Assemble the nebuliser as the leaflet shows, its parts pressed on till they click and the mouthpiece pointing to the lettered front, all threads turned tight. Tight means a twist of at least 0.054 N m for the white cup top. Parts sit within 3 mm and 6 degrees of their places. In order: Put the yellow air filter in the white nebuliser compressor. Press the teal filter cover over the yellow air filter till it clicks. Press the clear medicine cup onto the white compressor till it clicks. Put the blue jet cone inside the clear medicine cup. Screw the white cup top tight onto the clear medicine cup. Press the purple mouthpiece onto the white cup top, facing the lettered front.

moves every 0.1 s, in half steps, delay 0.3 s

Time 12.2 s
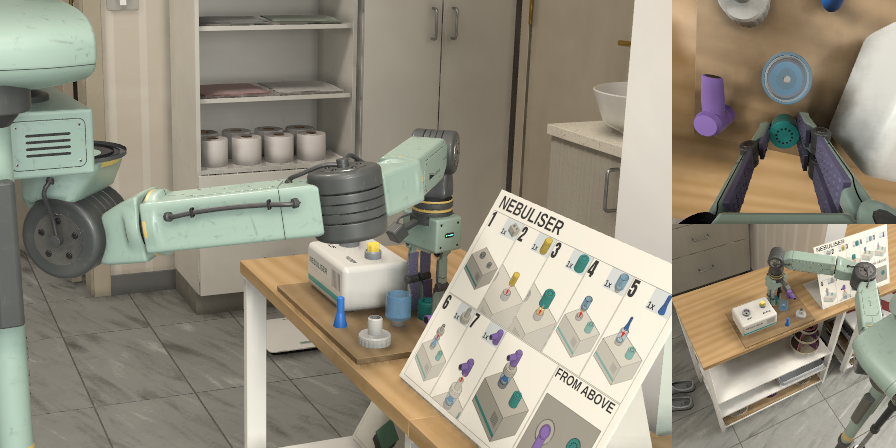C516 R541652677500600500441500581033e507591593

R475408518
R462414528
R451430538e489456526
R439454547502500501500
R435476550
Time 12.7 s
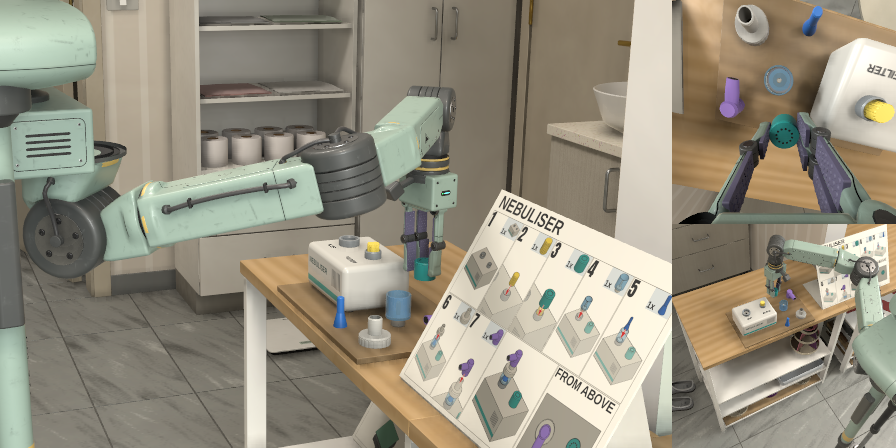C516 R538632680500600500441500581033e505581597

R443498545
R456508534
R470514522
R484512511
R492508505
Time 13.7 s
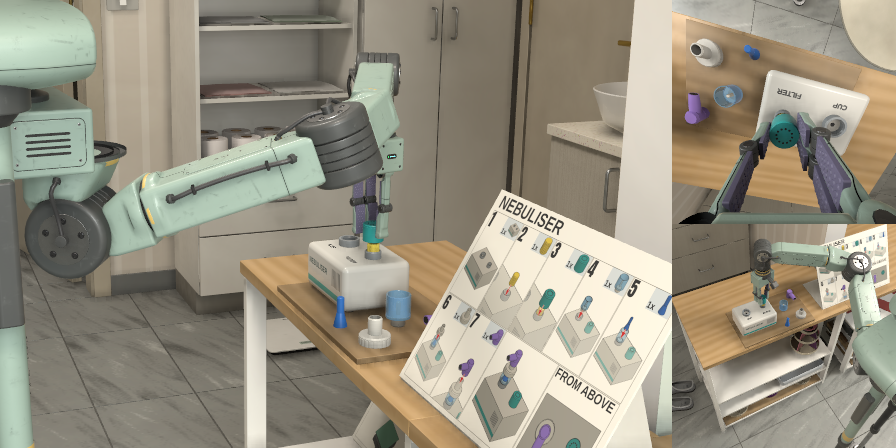C516 R519627694500600501441499581033e504577605

R500508496498500499500
R501512498
R500514500
R500516500
R500518500
R500518500
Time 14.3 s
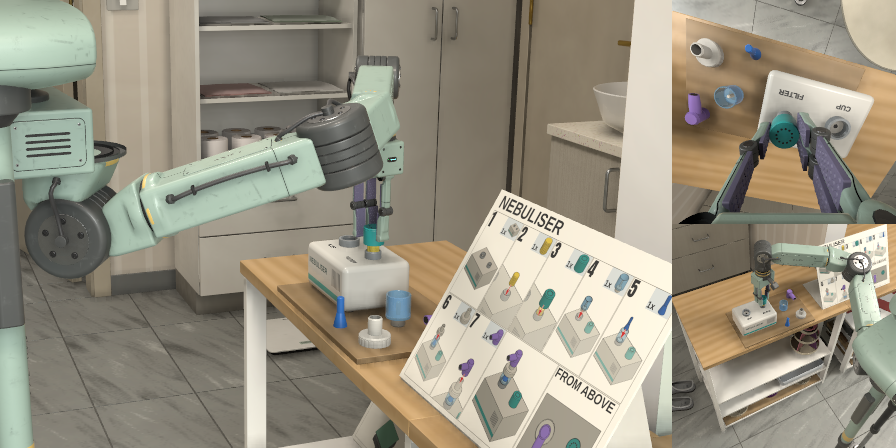C516 R519628693500600500441500581033e505577605

R500516500
R500516500
R500516500
R500516500
R500522500
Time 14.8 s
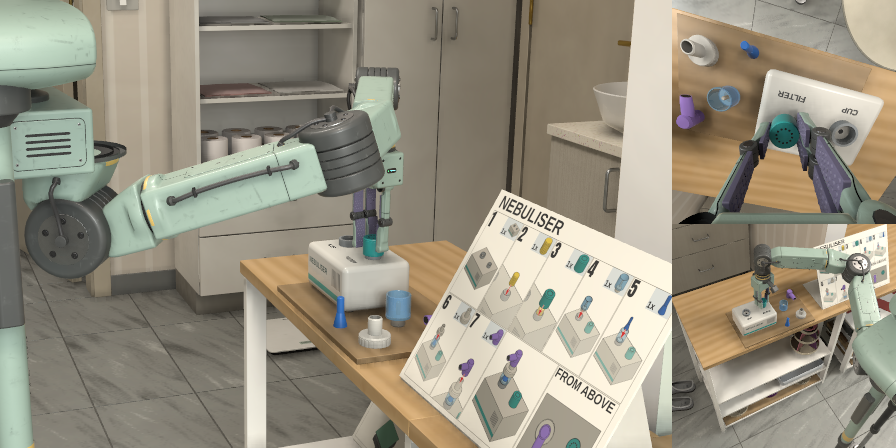C516 R519633693500600500441500581033e505580604

R500526500
hold
R502522501
R502516501
R502508501
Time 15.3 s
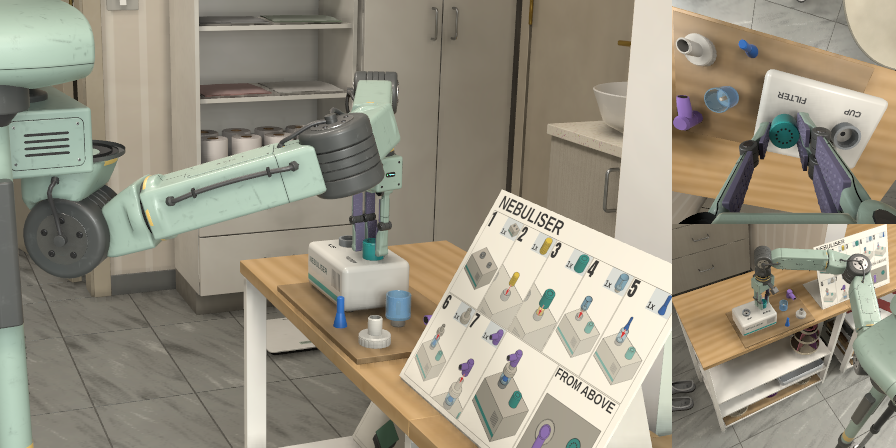C516 R519634693501600500441500581033e505580604

R502502501
R500498500
R502496501
hold
hold
R500500500
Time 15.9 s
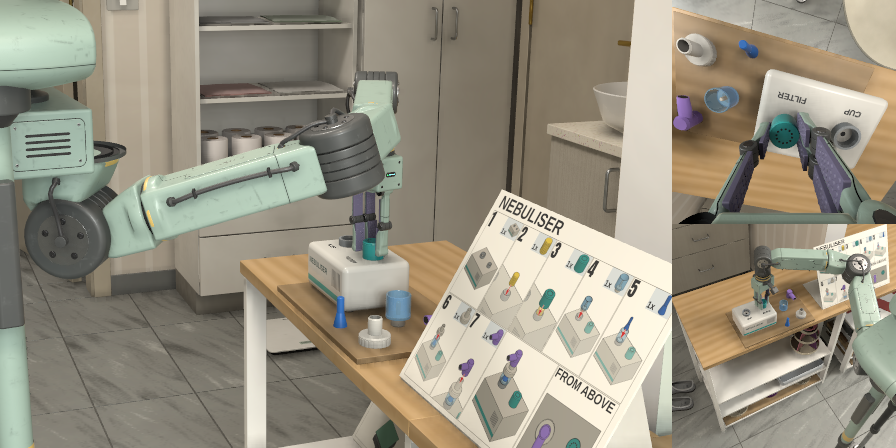C516 R519634693500600500441500581033e505580604

hold
hold
hold
R500500500500500500510
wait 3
R500496500500500500507
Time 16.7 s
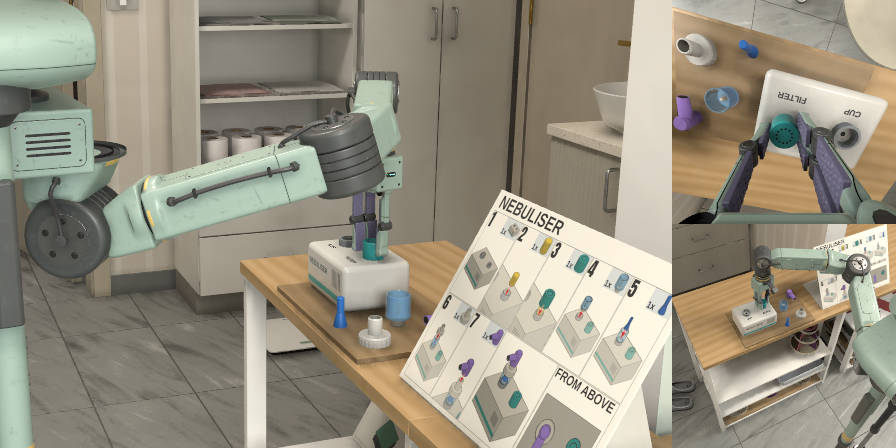C516 R519634693501600500441500581039e505580604

R500484500
R501468498
R502450497
R506446487499500502500
R510458471
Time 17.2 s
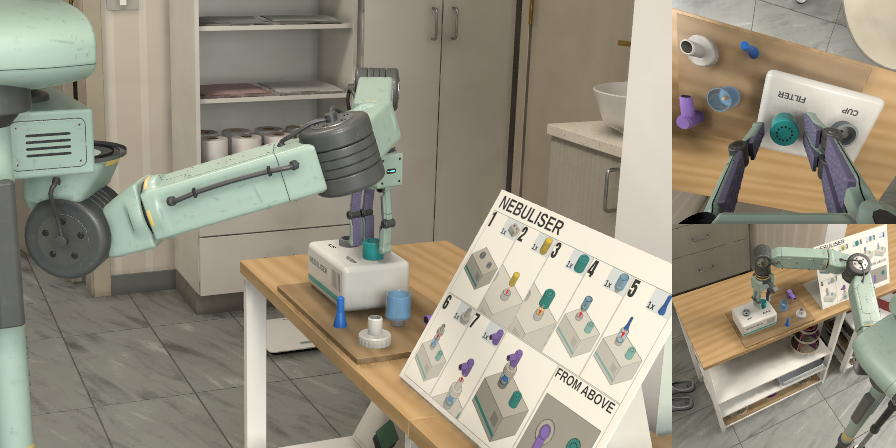C516 R519630693501600500441500581050e505578604

R520480451
R527510432
R530536423
R529554424
R525562436
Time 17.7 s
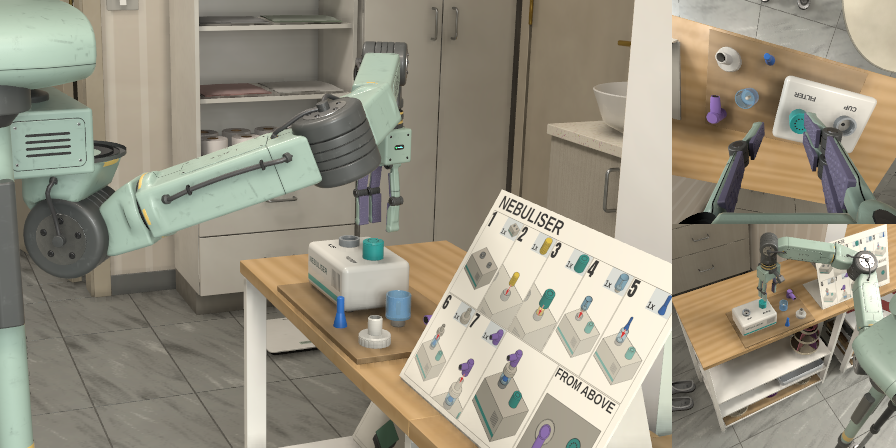C516 R523623683500600500441500581050e503575596

R517560456502500501500
R510550476
R504534489
R502520497
R500510500
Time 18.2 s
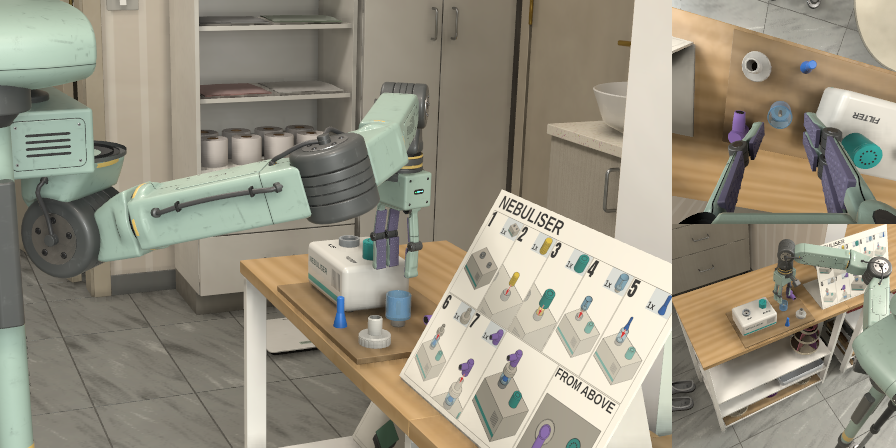C516 R529637669499600501441499581050e503584582

hold
hold
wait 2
R500508500
R498520499498500499500
R498534499
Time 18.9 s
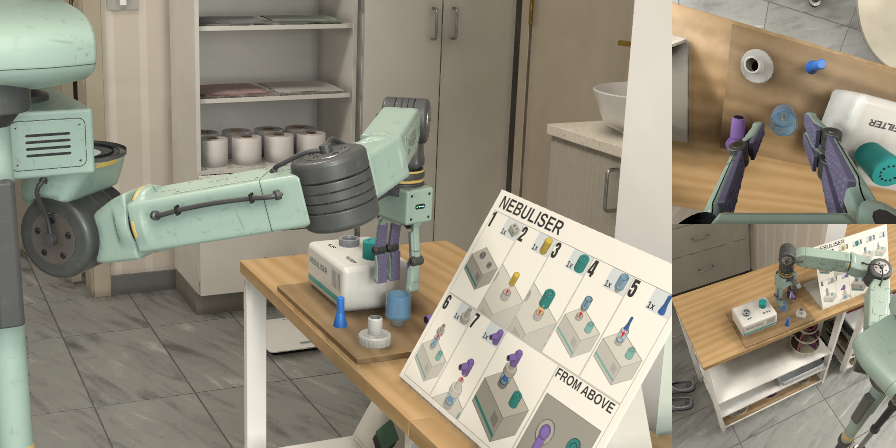C516 R529640668499600500441499581050e503585582

R499540502
R500536500
R500524500
hold
hold
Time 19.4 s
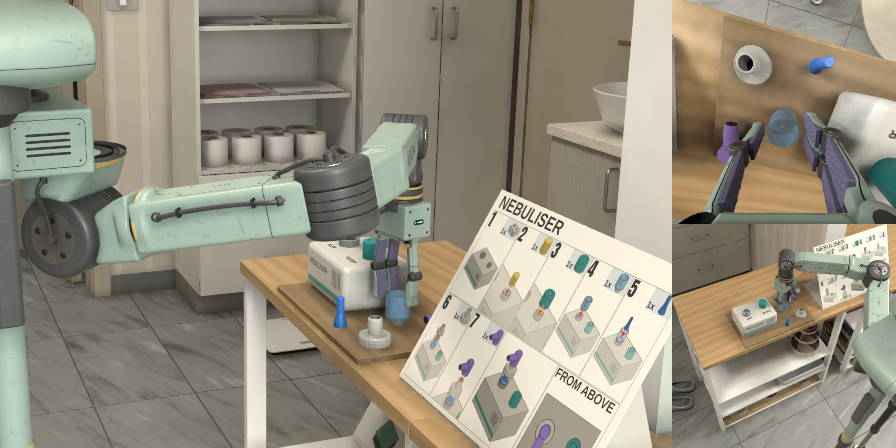C516 R529648668500600500441500581050e504589582

R500500500500500500477
hold
hold
hold
hold
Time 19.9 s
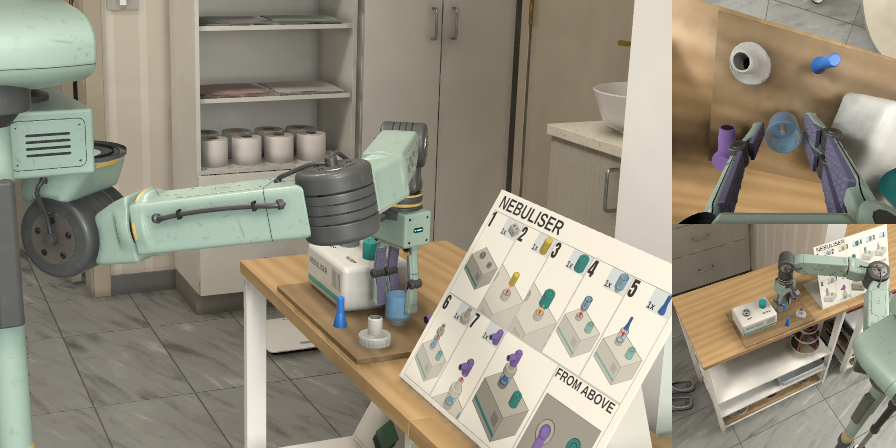C516 R529649668500600500441500581045e504589581

hold
hold
hold
hold
hold
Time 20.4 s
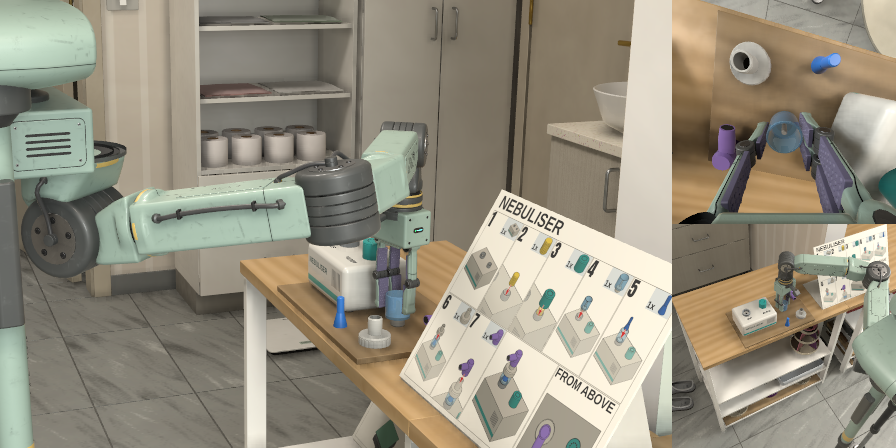C516 R529650668500600500441500581038e504589581

R498490499
R500476500
R499454502
R498436508500498500500
R492416516
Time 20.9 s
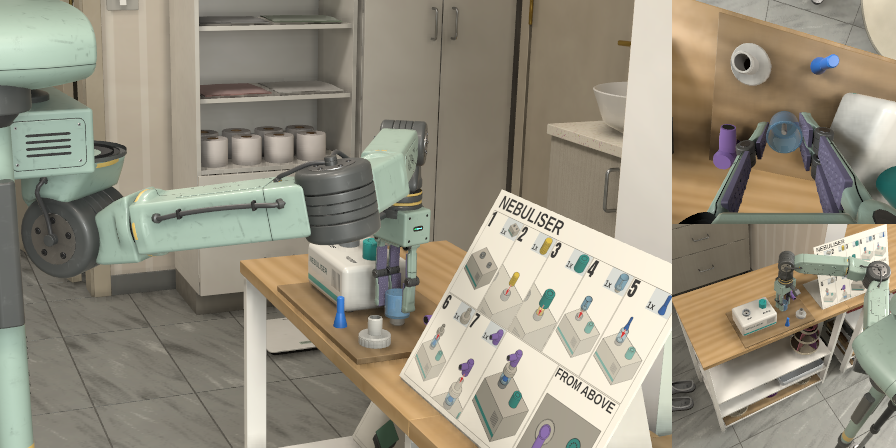C516 R528647668500600500441500581037e504588581

R488406528500498500500
R480410544500498500500
R474418559500498500500
R467436574500498500500
R462452587500498500500
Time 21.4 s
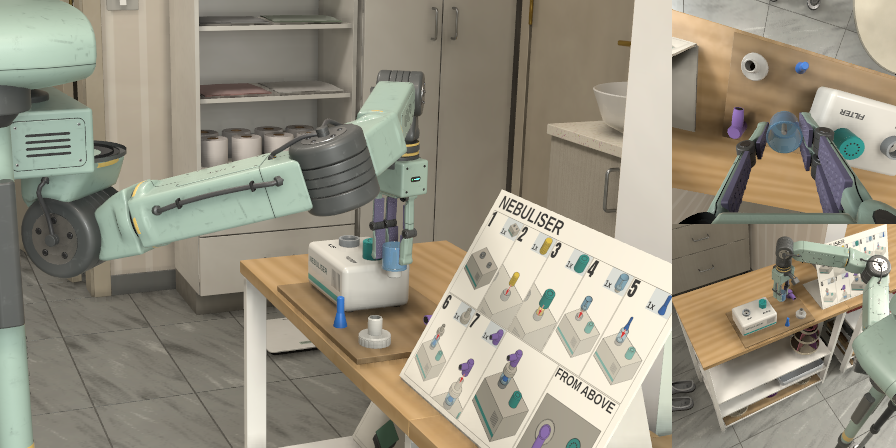C516 R526626674500600500440500580037e503578588

R459476595500496500500e496478588
R457496598
R459514592
R466528580501498498500
R475536560
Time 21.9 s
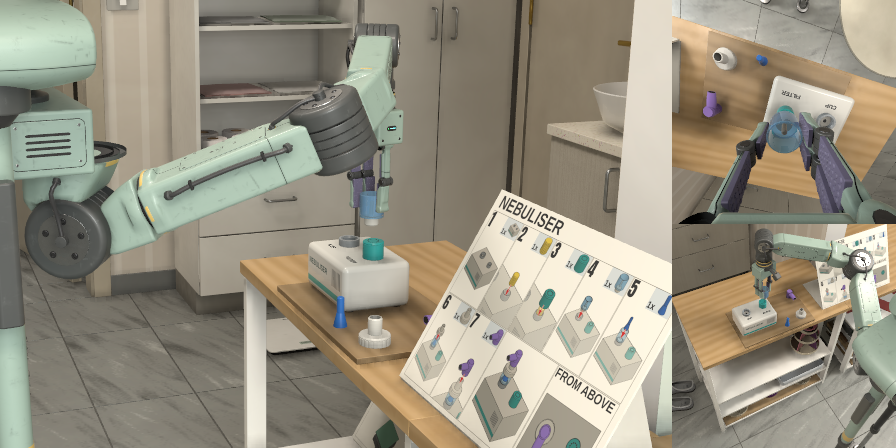C516 R516615697499600499438500578037e502571610

R482538541
R490530520
R496522507
R499510502
hold
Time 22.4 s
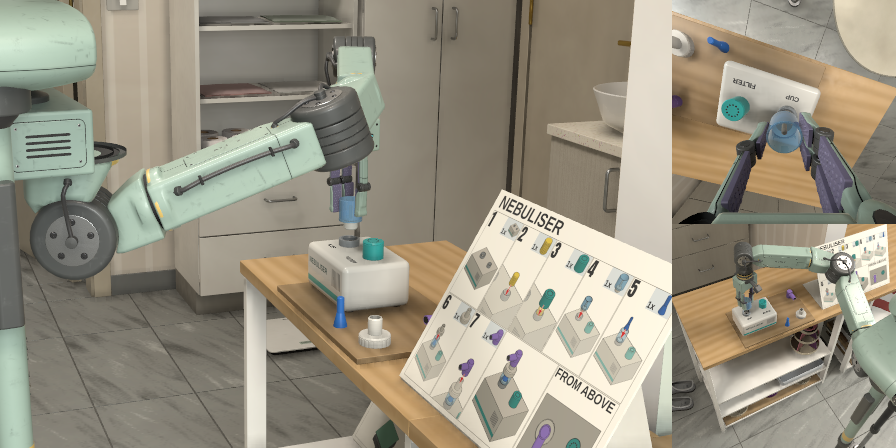C516 R509624712500600499437501578037e502575623

R500500500
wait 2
R502504501
R502508501
R502514501
R500516500502500501500
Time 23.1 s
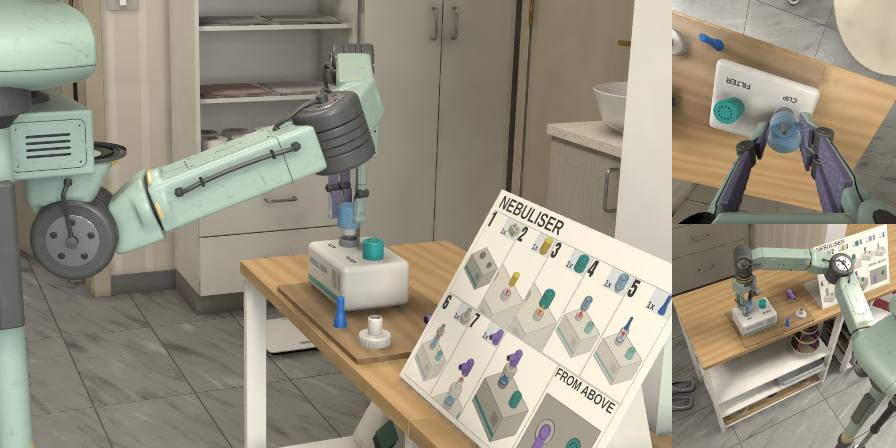C516 R509625712500600500437500578037e502576623

R500516500
R501516498
R500520500
R500520500
R500526500
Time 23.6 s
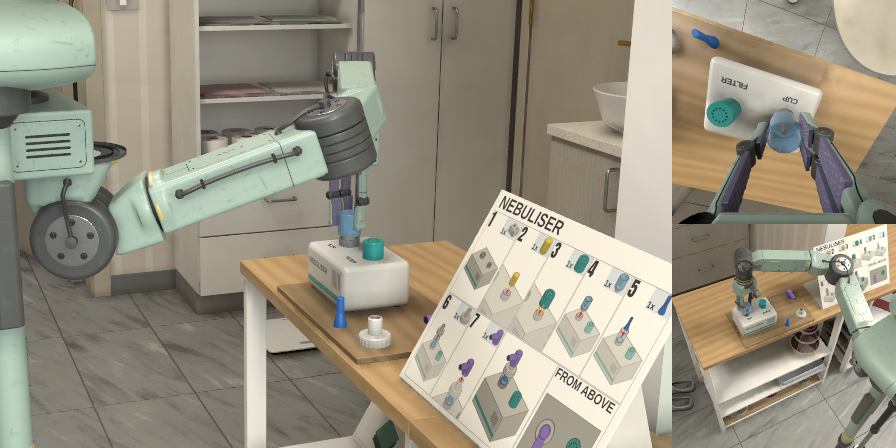C516 R510629712500600501437499578037e503578622

R500532500
R500534500
R500536500
R502530501
R502524501
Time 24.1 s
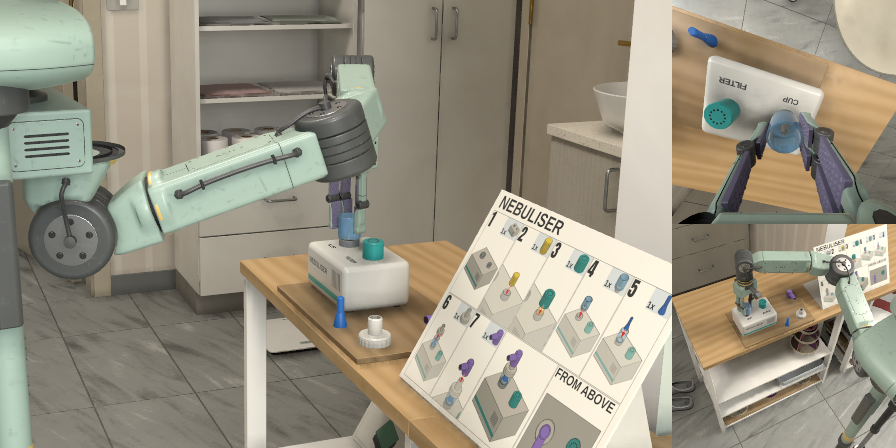C516 R510630712500600501437499578038e503578622

R500514500
R500504500
R500500500
R500498500
R499496502
hold
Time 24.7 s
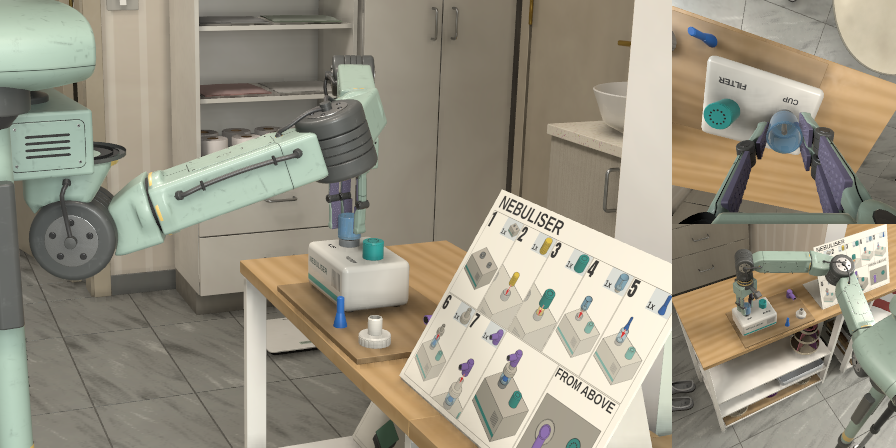C516 R510630712500600501437499578037e503578622

hold
R500500500500500500500
hold
hold
hold
R500500500500500500510
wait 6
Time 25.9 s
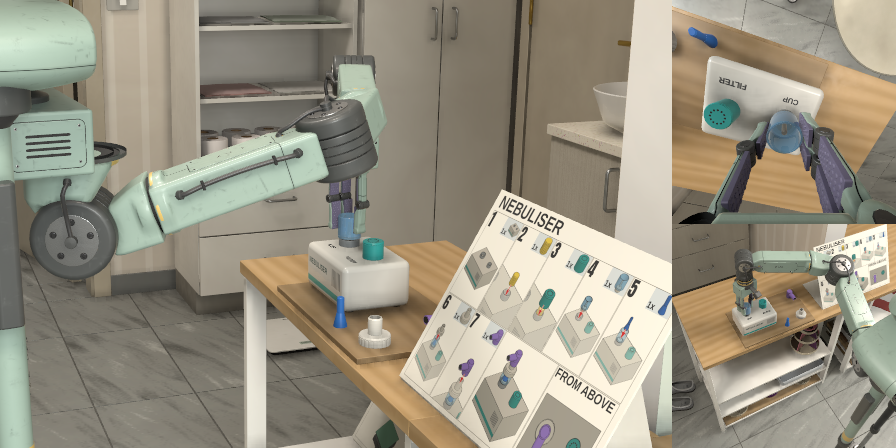C516 R510630712500600501437499578039e503578622

hold
R500496500
R500484500
R500470500498498499500
R500456500
R498452492500500500474
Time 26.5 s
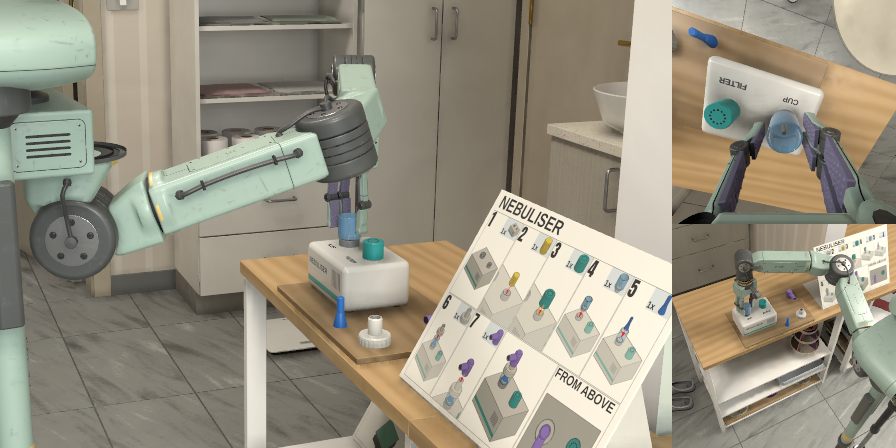C516 R510629712500600501437499578048e503578622

R498456473500500500500
R495466446499498502500
R495480420499496502500
R493498403500494500500
R493516395498494499500
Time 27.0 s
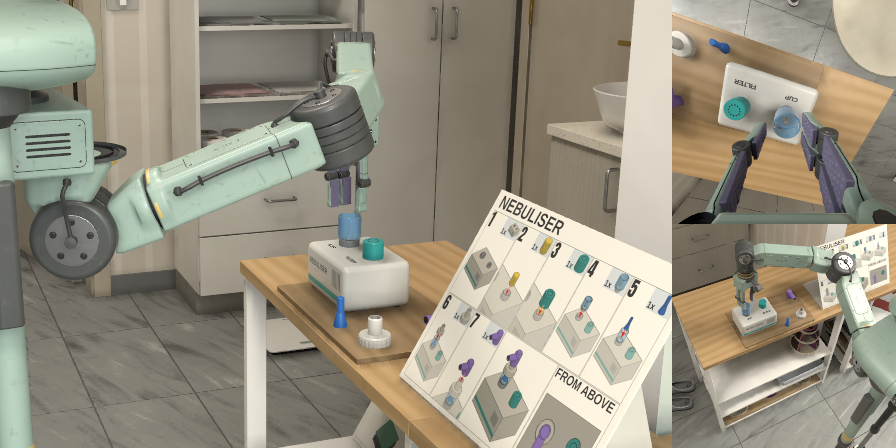C516 R509618708500600500437500577037e502572617

R492530397497494501500
R493544400499494502500
R494556410499494502500
R495568427497494501500
R495572446497494501500
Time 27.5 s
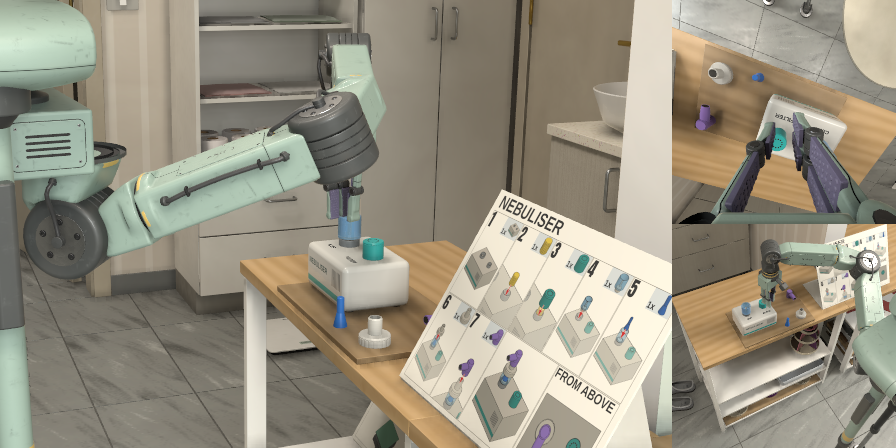C516 R507620682501600500433500574022e502575590

R496562467e497526466
R499550483499498502500e499518483
R500534493
R501520498
R500508500
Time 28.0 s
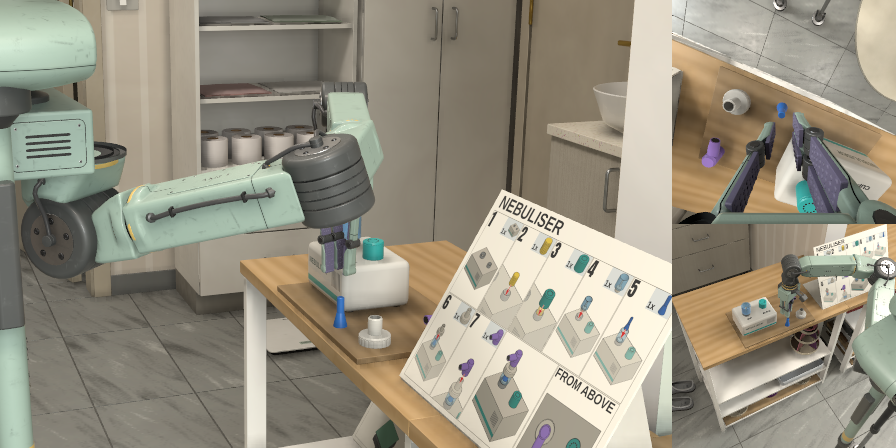C516 R506637667500600500430501571022e501583577

hold
hold
hold
hold
R500506500
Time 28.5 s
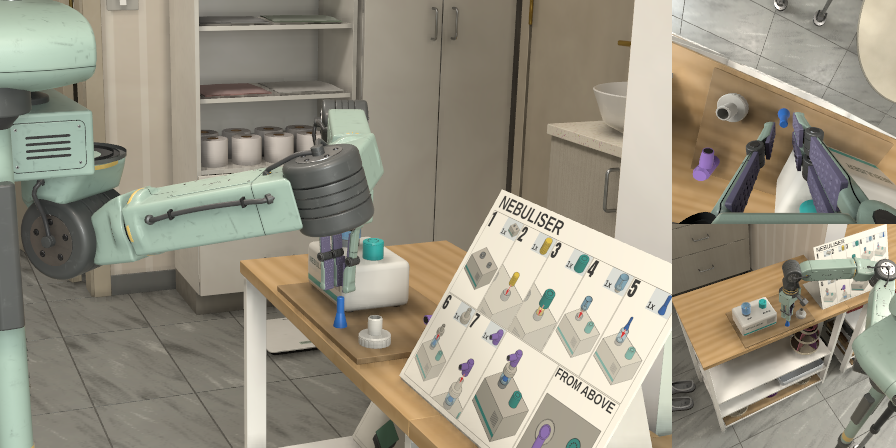C516 R506641666500600499429500571022e501584577

R500512500501500498500
R500520500
R501526498
R500522500
R500514500
R500506500
hold
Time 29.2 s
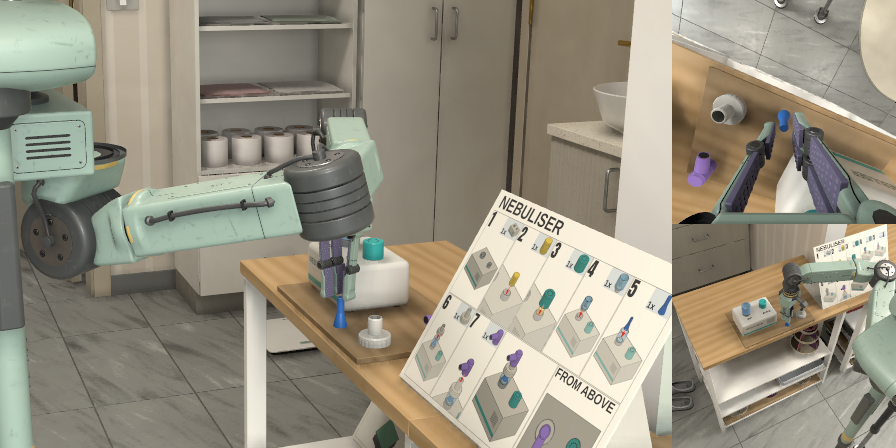C516 R506645666501600500429501571022e502586576

hold
R500500500500500500486
hold
hold
hold
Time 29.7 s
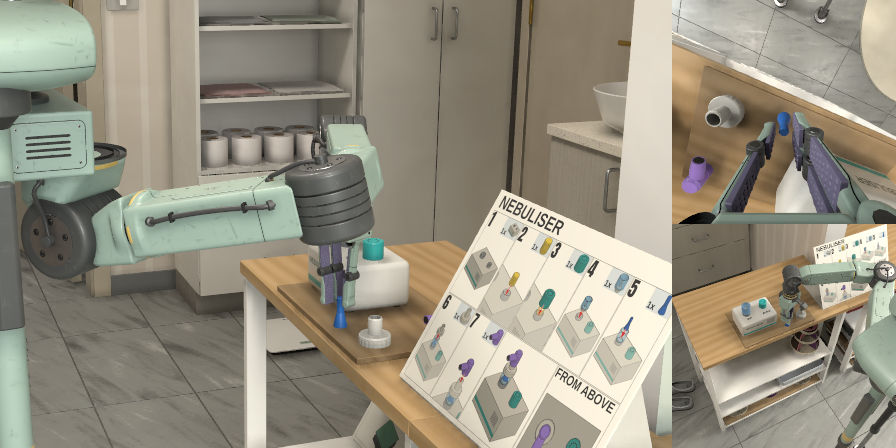C516 R506647666500600500429501571021e502587576

hold
hold
R500500500500500500497
hold
hold
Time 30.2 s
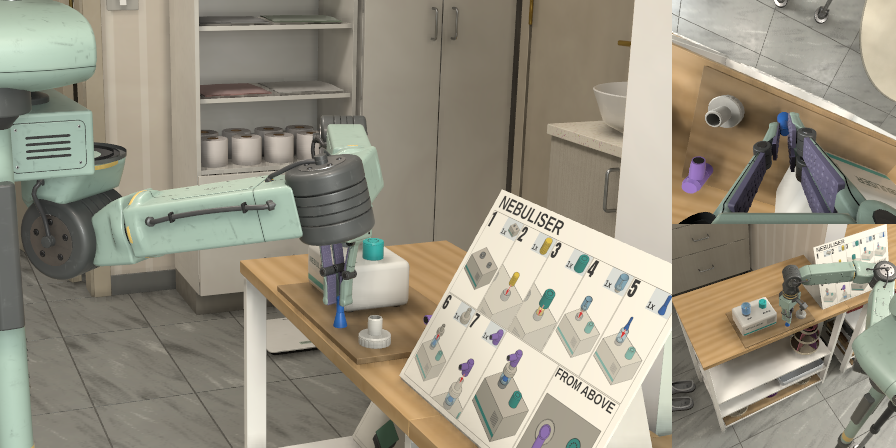C516 R506647666500600500429501571009e502587576

hold
hold
R500488500
R500474500
R500452504
R501436510
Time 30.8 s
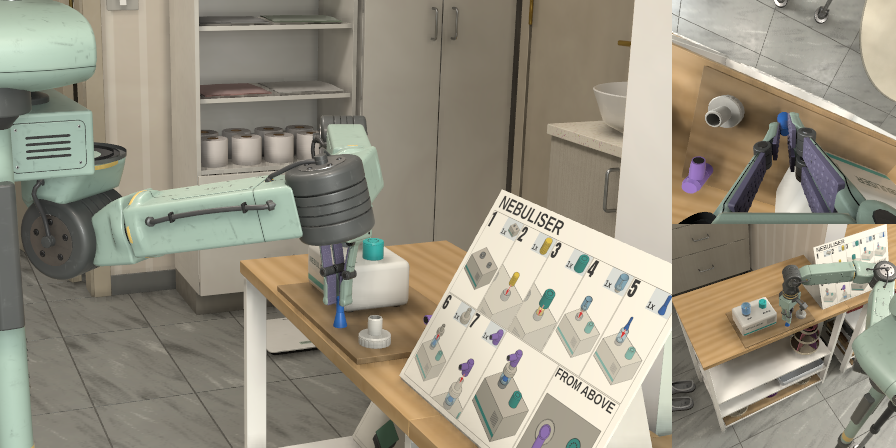C516 R506647666500600500429501571009e502587576

R502418524
R503406542
R503408560
R504420575
R507436589
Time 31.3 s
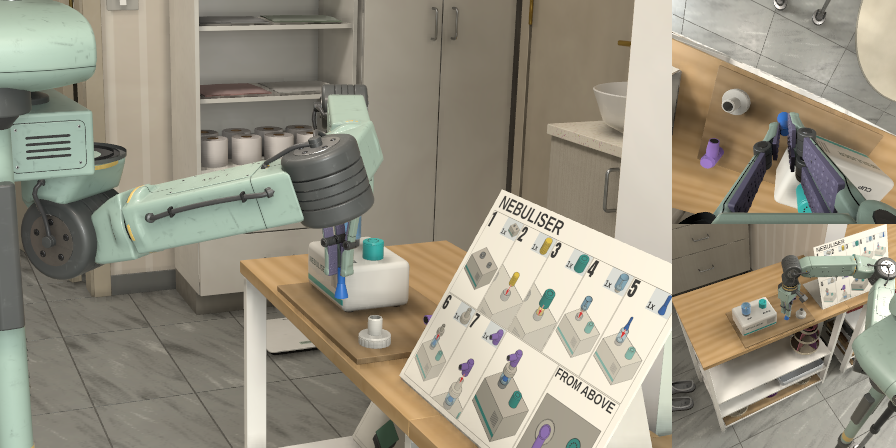C516 R506630670500600500429500571009e501578582

R508450598502500501500
R507466600
R507480600
R507494589
R506504571
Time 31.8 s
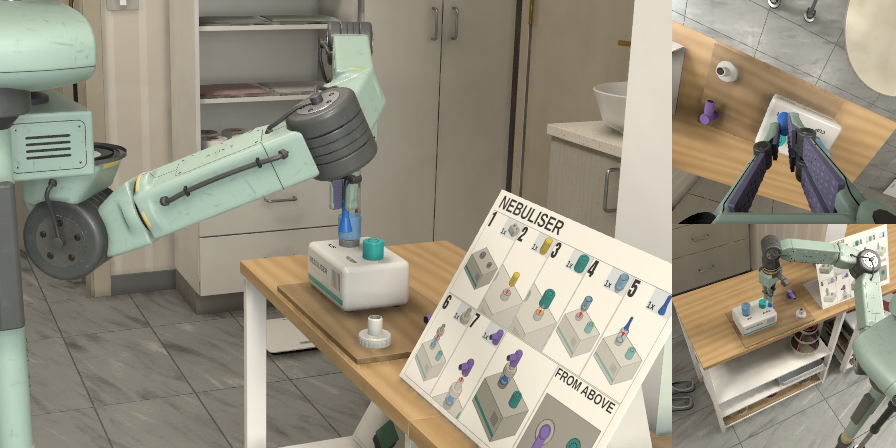C516 R508612692499600500429499571009e502571607

R505516550
R503524530
R503524511
R502520504
R500512500
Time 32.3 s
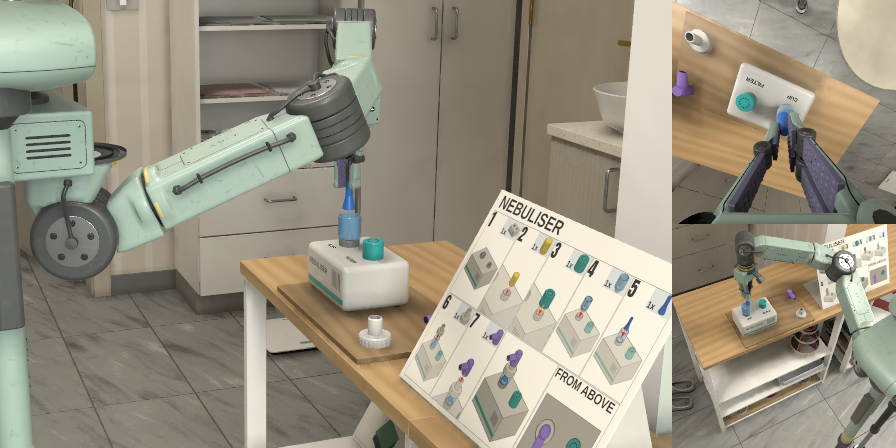C516 R509612711499600500429500571009e500572624

hold
hold
hold
hold
R501502498
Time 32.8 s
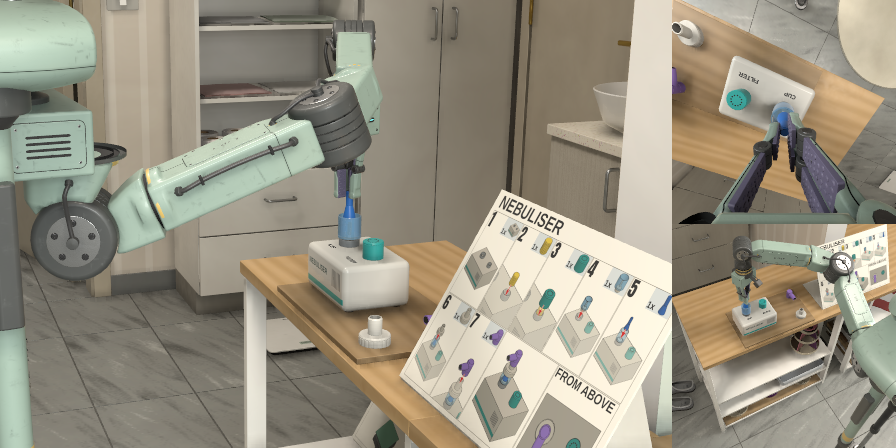C516 R509615712500600500429500571009e501573624

R501504498
R501508498
R500510500
R500512500
R500512500
R500512500
R500512500
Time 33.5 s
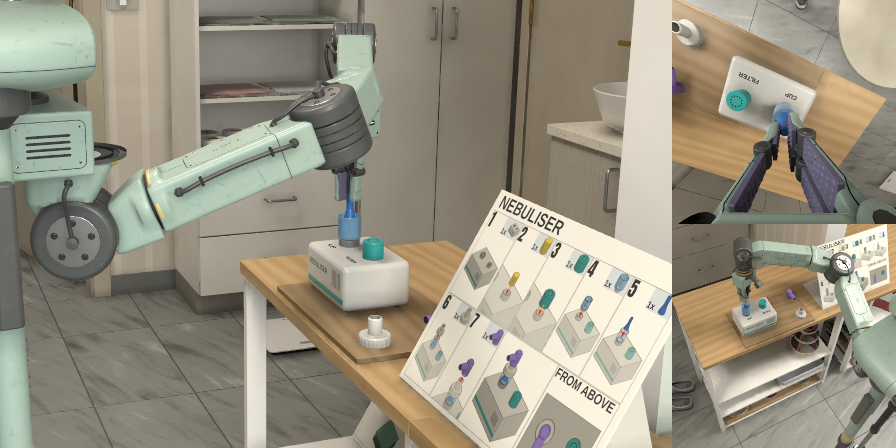C516 R510617712500600500429500571009e501574623

R500512500
R500510500
R500512500
R500512500e501498503
R500510500
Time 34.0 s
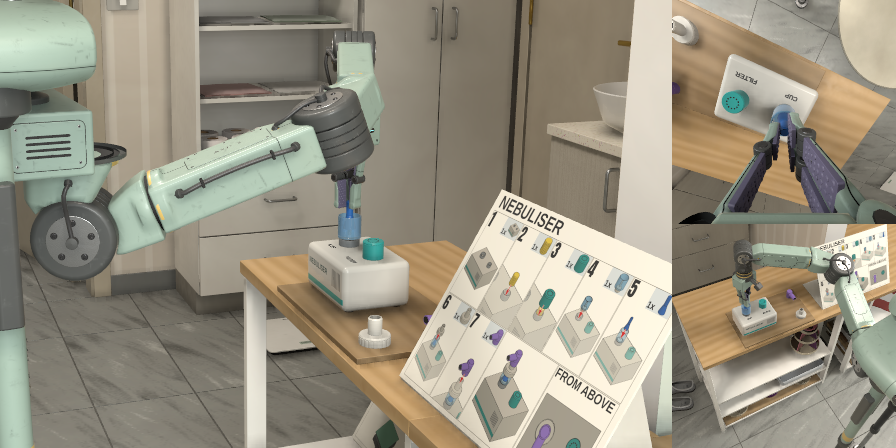C516 R510620712500600500429500571009e502576623

R500506500
hold
hold
R500502500498500499510
hold
